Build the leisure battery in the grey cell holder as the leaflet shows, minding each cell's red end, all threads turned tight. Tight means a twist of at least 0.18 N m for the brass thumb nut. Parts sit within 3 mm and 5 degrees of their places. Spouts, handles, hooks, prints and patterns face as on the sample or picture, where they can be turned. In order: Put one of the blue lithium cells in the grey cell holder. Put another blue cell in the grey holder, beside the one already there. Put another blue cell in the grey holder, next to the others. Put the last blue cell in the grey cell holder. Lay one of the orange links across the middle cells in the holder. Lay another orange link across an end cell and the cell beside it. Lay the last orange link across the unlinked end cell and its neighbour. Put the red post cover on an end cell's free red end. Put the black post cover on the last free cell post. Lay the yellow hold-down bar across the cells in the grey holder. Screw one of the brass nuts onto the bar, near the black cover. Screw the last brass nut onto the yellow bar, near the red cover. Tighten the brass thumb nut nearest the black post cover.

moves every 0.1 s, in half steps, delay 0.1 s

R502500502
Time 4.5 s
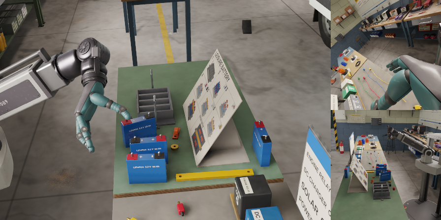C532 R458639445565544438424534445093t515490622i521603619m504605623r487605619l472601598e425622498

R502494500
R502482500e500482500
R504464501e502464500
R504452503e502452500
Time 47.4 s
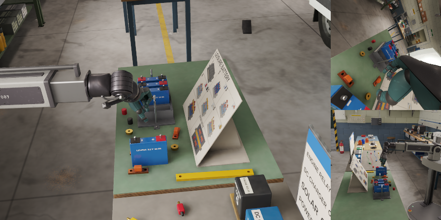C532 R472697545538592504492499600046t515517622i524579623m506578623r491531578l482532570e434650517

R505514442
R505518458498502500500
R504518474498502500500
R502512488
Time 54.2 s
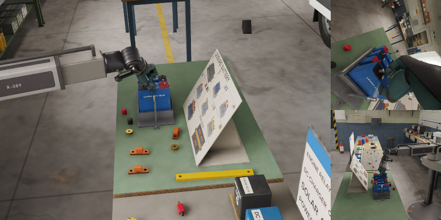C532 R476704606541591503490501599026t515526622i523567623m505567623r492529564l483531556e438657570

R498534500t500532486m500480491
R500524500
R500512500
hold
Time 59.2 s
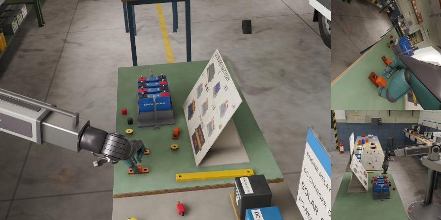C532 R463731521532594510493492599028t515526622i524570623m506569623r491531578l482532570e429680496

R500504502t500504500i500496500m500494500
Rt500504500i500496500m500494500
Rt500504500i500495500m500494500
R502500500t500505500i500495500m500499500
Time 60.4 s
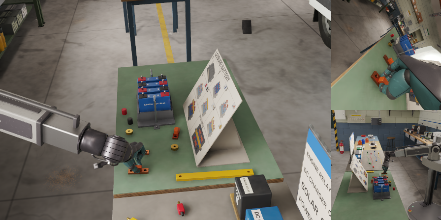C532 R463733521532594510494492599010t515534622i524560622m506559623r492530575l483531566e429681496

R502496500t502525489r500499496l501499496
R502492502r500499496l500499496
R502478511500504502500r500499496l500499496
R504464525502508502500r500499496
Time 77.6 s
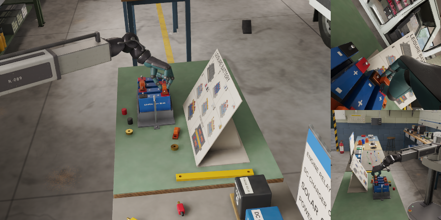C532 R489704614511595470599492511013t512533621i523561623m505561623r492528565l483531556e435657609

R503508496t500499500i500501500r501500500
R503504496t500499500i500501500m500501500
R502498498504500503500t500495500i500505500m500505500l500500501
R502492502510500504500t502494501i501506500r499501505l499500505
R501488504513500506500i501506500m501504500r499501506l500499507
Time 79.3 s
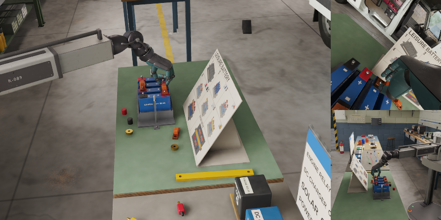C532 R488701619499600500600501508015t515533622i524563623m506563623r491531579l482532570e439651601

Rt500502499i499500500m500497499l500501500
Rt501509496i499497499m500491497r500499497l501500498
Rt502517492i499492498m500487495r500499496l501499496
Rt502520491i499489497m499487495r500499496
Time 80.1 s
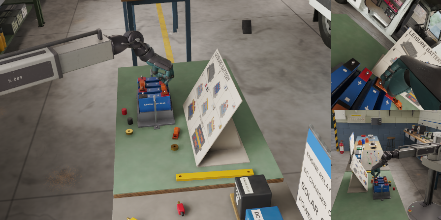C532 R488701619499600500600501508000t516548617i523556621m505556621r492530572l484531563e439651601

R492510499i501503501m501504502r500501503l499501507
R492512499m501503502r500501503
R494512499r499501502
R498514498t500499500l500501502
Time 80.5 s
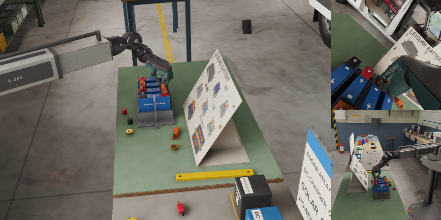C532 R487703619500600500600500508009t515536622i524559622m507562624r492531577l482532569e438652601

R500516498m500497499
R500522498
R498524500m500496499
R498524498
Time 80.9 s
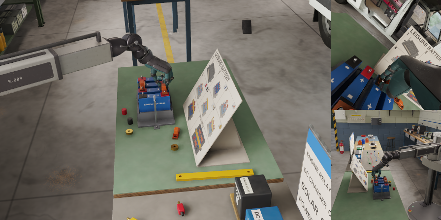C532 R487704619500600500600500508009t515536622i524559622m507562623r491532578l482532570e438654601

R496526497m499495500
R496530497
R496534497m499495500
R496540497
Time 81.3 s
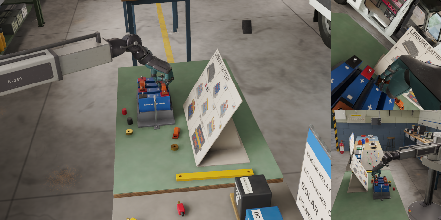C532 R488704619502600500600498509009t515536622i524559622m507561622r491532578l482532570e438655601

R494544497m499498501
R504502501500500500500t501506498i499497499m499499500r500499499
R504502501t501512496i499494499m499496500r501499496l501499497
R504506501t502517493i498491497m500493497
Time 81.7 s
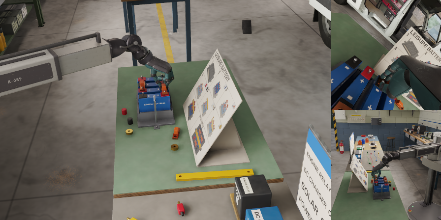C532 R488704619503600499600497509007t515537621i523557622m506561622r491531578l482532570e438655602

Ri499494498r500499496l502499496
Rr500499496l502500496
Rr500499496l502500496
Rt501511495i500501500m499494498r500499496l501499496
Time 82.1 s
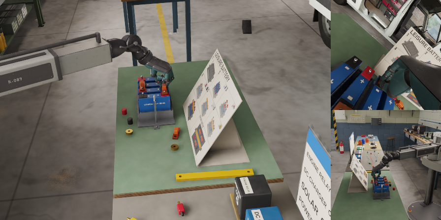C532 R488704619502600500600498509001t516539621i522550620m507561622r492530573l483531564e438655601

R504502499t501509497i500502501m499495499r500499496l500499496
R504498499t501510496i500501500r500499496l500499496
Rt502518492i499496499m499491497r500499496l500500498
R502498498t502515494i500497499m500493497r500499496l501501498
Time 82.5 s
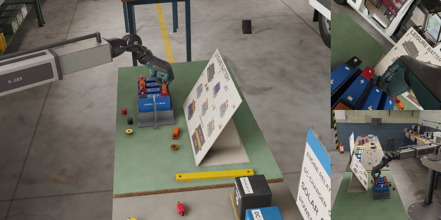C532 R488704619502600500600498509002t515539621i522551620m506561622r492529568l483530559e438654601

Rt502514494r500500496
Rt501509496i500502501m500495498l500501499
Rt501507497i500503501m500496498
R504496499t500503498i501506501m500499499r500500501l500500502
R502492498t500495500i501511502m500504500r500500503l500500506
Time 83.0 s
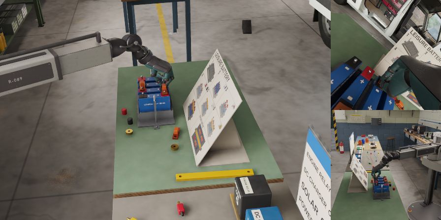C532 R488704619502600500600498509002t515539621i522552620m506561622r492529566l483531557e438654601

R503478494t500489501i501514502m500507501r499502509l500500510
R504466488502502498500t499495502i501504501m500500501r499502508l499501510
R507460467507506493500t500495501i500503500m500501500r499502506
R511464441512510490500t500495500i500504500m500503500r500501503l500501505
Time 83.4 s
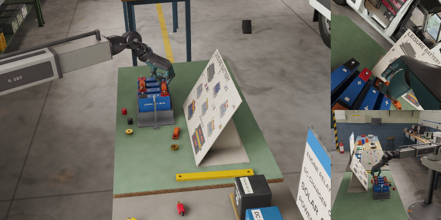C532 R489700618503600500600497508018t515532622i524564623m507565623r491530574l483531566e438651600

R520486414518514487500t500492500i500507500m500507500r500501502l500501502
R528510399521516485500l500501502
R537534395520518487500t500497500i500503500
R538550399520518491500
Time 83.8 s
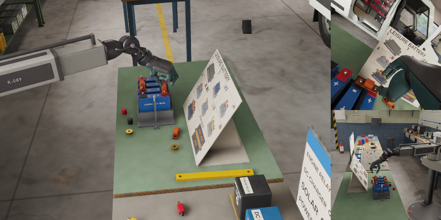C532 R493697600513598513599487497030t515525622i524570623m507570623r491532578l482532570e436653579

R533560408519516497500
R523564419518514503500
R513564433515512505500
R507562446513508506500
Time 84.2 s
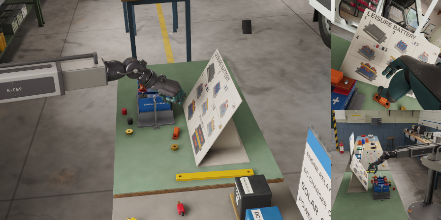C532 R499709582516596524598487484030t515525622i524570623m507571623r491532578l482533570e440665563

R502556462509506506500
R502550474506504503500
R500542486
R501532494502500500500
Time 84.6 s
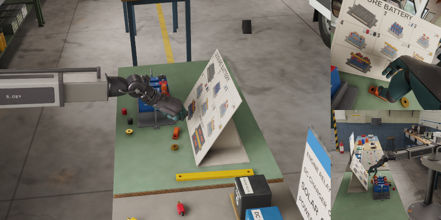C532 R500721575515594530598491480030t515525622i524570623m507571623r491532578l482533570e440674557

R500518498
R502506500
R502500500
hold
R500504500
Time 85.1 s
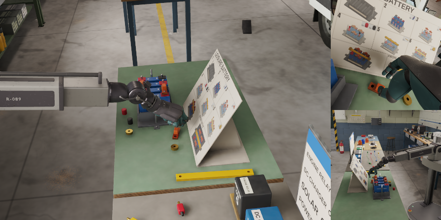C532 R500724575515594531598491480030t515525622i524570623m507571623r491532578l482533570e441676557

R498520500
R496538499498498502500t500502500m500498500
R496542499t500505500i500497500m500495500
R498536500t500505500
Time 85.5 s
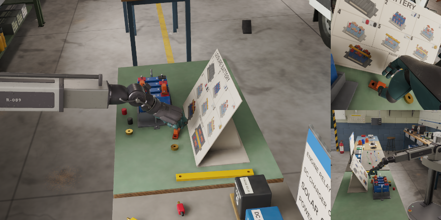C532 R499729575514594530598492481029t515526622i524570623m507570623r491532578l482533570e440681557

R500520500t500504500i500496500m500495500
Rt500504500i500496500m500495500
Rt500504500i500496500m500495500
Rt500504500i500496500m500495500
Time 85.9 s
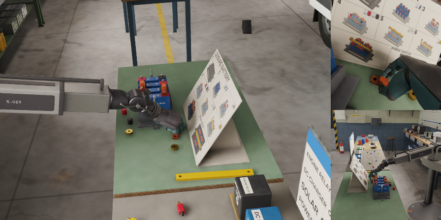C532 R499732575514594530598492481018t515531622i524565623m507563623r491532578l482533570e440683557

Rt500504500i500496500m500495500
Rt500499500i500496500m500500499
Ri500496499m500500499
R502502500t500505498i500498499m499495498
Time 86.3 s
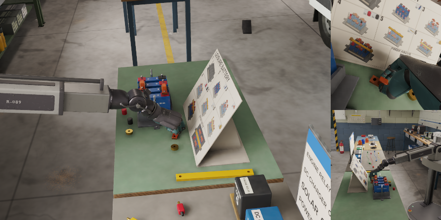C532 R499732575514594530598492481014t515532622i524562623m507561623r491532578l482533570e440683557

Rt501517494i499495499m499490497r500499496l501499498
Rt503525490i498491498m499487495l501499496
R500498498t503526488i498488497m499487494r500499496l502499496
R500496500t503525489m499486494r500499496l502500496
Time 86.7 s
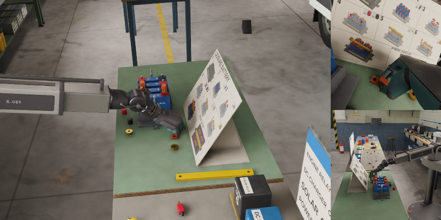C532 R499732575514594530598492481011t516534622i523560622m506559623r491531575l482532567e440683557

R502486502r500499496l502500496
R503468505r500499496l501499496
R506448515500498500500t503526488r500499496l500499496
R507432532500496500500r500499496l500499496
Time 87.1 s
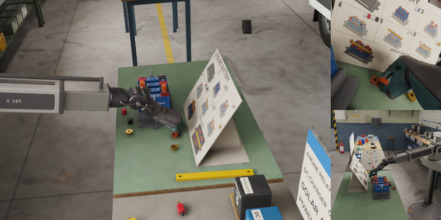C532 R499728575514594530598492481010t515534622i524559622m506559623r492530572l484531562e441677558

R510422554498492500500r500499496
R512418575498488500500t503525489r500499496l501500498
R514418591498486498500r500500496l500501498
R510422601498484498500
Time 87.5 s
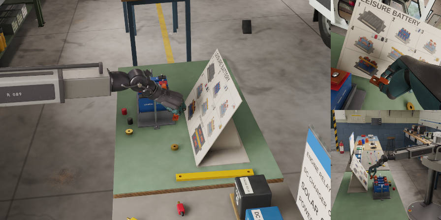C532 R501712588512595529599492487010t515534622i524559622m506559623r492529567l484530558e444664569

R501428606500484498500t502526488r500500496
R491436608500482498500
R477448608500482498500
R465460606502484498500
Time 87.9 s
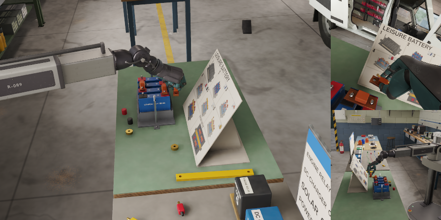C532 R500697610510595530599490499010t515534622i524559622m506559623r492529564l483531556e444652585

R456474598502488500500
R454486586502490502500
R456500570502492502500
R463512555
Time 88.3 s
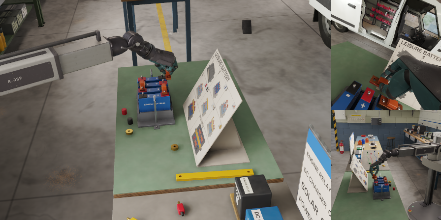C532 R491693630507595531599490508010t515534622i524559622m506559623r492528564l483531556e437650598

R472520538502496500500
R482524523
R492518511
R497510504502500502500
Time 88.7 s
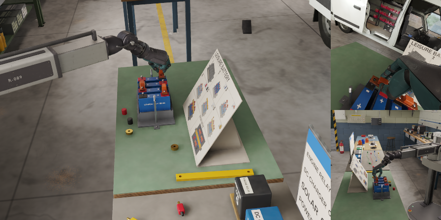C532 R486697637506595532599490510010t515534622i524559622m506559623r492528564l483531556e434653603

hold
R502500498t503525489i498490497m500486493
hold
hold
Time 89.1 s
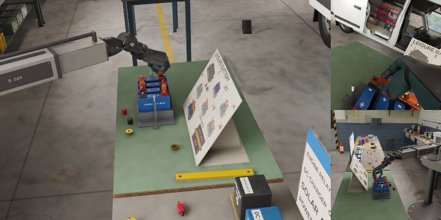C532 R485697637506595532599491510010t515534622i523559622m507559623r492528564l483531556e434654603

hold
hold
R501500496
hold
hold
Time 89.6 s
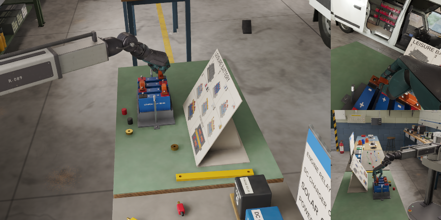C532 R485697637506595532599491510010t515534622i523559622m508559623r492528564l483531556e434654602

R502498500
hold
R506502499
R508506499498500502500
R510508500
R508508499
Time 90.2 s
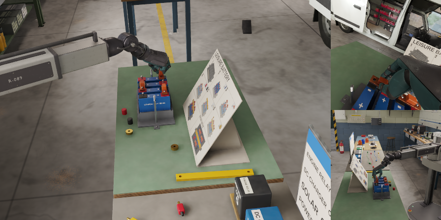C532 R486698637505595532599491510010t515534622i523559622m508559623r492528564l483531556e435654603

R507508497
R506508499
R506508499
R504510499m498485492
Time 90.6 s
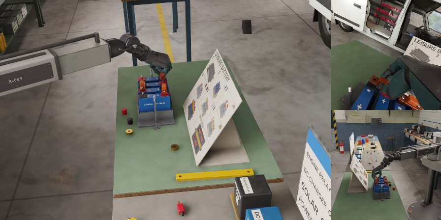C532 R488700637505595531599492510010t515534622i523559622m508559623r492528564l483531556e436656603

R500510498
R500514500
R500514500
R502514500
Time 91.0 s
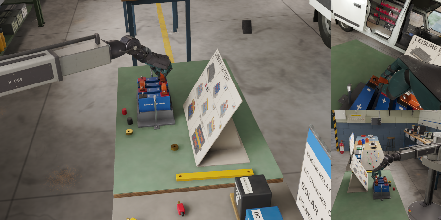C532 R487702637505595531599492510010t516533622i523559622m509558623r492528564l483531556e436657603

R502516500
R502518502
R502522502i499492498m496485492
R502526502
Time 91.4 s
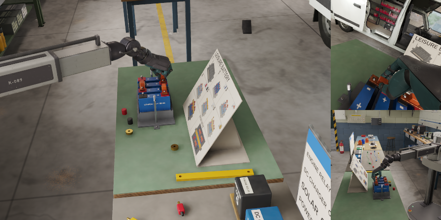C532 R487703637505595532599491510010t517534622i523559622m509559623r492528564l483531556e436658602

R502530502i498489497m496487495
R502534502
R504536503
R504536503
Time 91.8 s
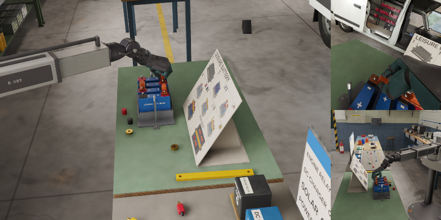C532 R487704637505595532599491510010t517535621i524560622m506560623r492528564l483531556e436659603

R504540503
R504544503
R504502501
hold
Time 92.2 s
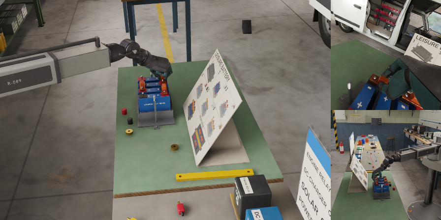C532 R487705637506595532599490510010t517534621i523560622m506559623r492528564l483531556e437660603

R504506501502500498500
hold
hold
hold
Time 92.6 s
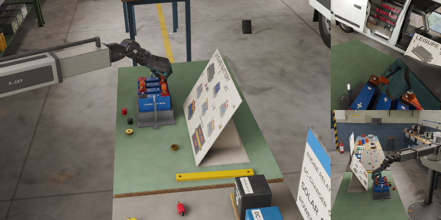C532 R488704637506594532599490510010t516533622i523559622m505558623r492528564l483531556e436660602

R502514500t502526489i499490497m500487494
R502520500
hold
hold
hold
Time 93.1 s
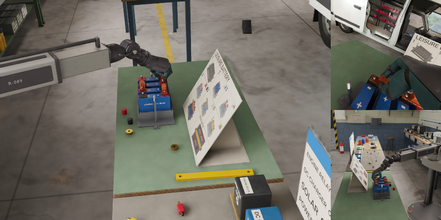C532 R488704637506594533599490510010t517534622i524559622m507558623r492528564l483531556e436660602

hold
Rt500513496i499495499m499493497r500500499
Rt499500500i499500500m499500500r500500499
R504516503t500499500i500501500m500501500r499500500
R504514501r499500500
R502510500t500499500i500501500m500502500r500500499
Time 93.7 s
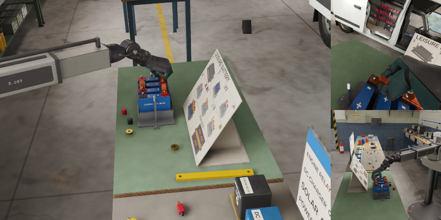C532 R488705637506594532599490510013t517531622i524560622m507559622r492528565l483531556e436660602

R502504500i500501500r500500499
R500486500498498500500t499496500i500505501m500507501r501500500l500500501
R494466499498494498500t499497500i500504500m500508501r500500503l500499504
R480450497495484491500t498495500i500506500m500509500l500500504
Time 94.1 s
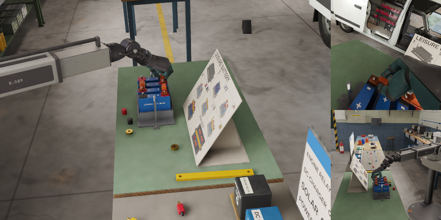C532 R488703637506595532599490511019t517529622i524563623m507563623r492528565l483531557e436659602

R463446490490472484500t498493500i500507500m500507500r499502506l500500508
R445456487485462477500i500508500m500506500r499502506l500500505
R434474483482454475500t499497500i500505500m500503500l500501508
R426492482479448476500r500501503
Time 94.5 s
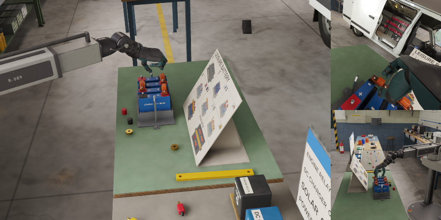C532 R479693635512596526592480533034t515522622i524571623m507572623r491530572l482531564e429652598

R424506480479448478500r500501503l500501506
R422518479479448478500r500501503l500501503
R425530478477446480500l500501502
R429544474474446484500r500500501l500501502
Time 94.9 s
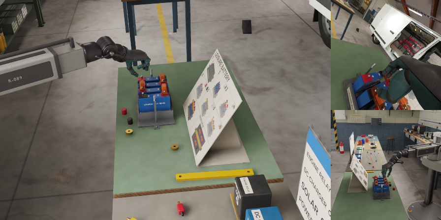C532 R463695631521596516569474567035t515522622i524573623m507572623r491532577l482532569e416653590

R436556471474446488500
R446564469473448490500
R456568469475450490500
R466566472477456492500
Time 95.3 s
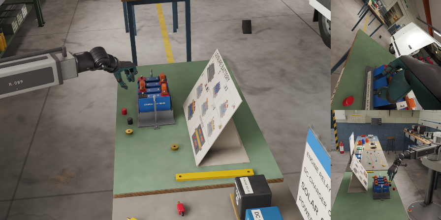C532 R449708624527596506532485594035t515522622i524573623m507572623r491532578l482532570e408661582

R474564476479462495500
R481560479480468497500
R487554482484474497500
R492544487490482500500
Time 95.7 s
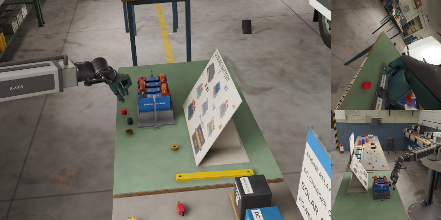C532 R444720619531595500508498600035t515522622i524573623m507572623r491532578l482532570e408668580

R495532491494490501500
R499518496
hold
hold
